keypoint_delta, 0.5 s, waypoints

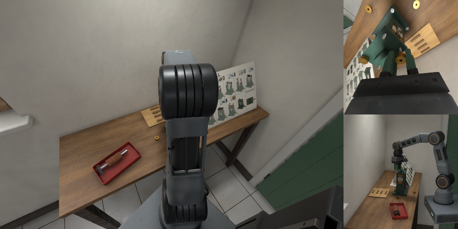R 1 452 538, 0 100 0, -99 0 10, 23. Base. Head -45 46. Camera 1443, 0 72 70, 100 0 0

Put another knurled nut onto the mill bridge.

R499514497477500503523499499 B500500500
